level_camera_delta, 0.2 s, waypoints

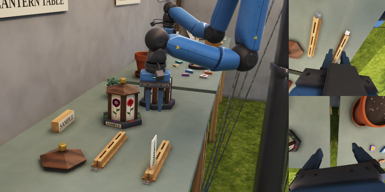R 133 323 1891, -5 100 5, 5 -5 100, 94. L 46 375 1062, 0 100 1, 100 0 -8, 28. Base. Camera 538, 1 30 95, 100 -4 0

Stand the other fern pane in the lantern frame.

R500500500 L497503446499512501500 B500500500
